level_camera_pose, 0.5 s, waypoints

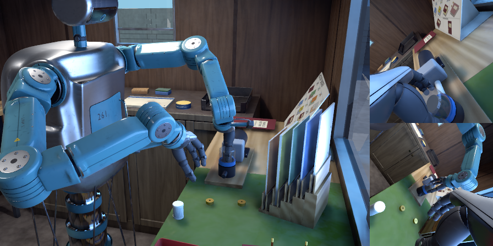R 21 419 838, 37 93 4, 29 -16 94, 50, tips 15 15 124, 21 79 125, 4 80 125. L 140 506 1133, 0 100 0, -16 0 -99, 65, tips 15 -7 124, 21 -87 126, 4 -87 126. Base. Camera 602, -1 33 94, 100 2 0
R505605460537593504529484594050t500500500i500500500m500500500 L535626533500600500484500401065t500500500i500500500m500500500 B500500500

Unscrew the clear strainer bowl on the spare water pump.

R505605460537593504529485594050 L535626533500600500406500467065
